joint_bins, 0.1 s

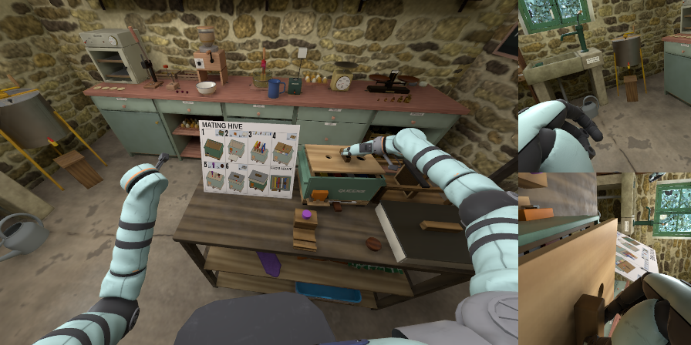R joints 45 62 -40 52 145 -64 -108, 601 -431 1106, 67 0 -74, 8 99 7, 6, tips 13 26 104, 13 53 105, 5 37 53. L joints 21 12 -6 116 18 -126 133, 497 300 1135, 57 -5 -82, -19 -98 -7, 23, tips 14 -14 91, 14 -64 91, 5 -36 62. Torso joints 432. Base. Head -6 45. Camera 77 -11 1567, 70 -8 -71, -11 -99 0

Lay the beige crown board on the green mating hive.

128 128 128 128 128 128 128 0 128 128 128 128 128 128 128 128 128 128 128 128 128 128 128 128 75 128 128 128 128 128 128 128 128 128 128 128 128 128 128 128
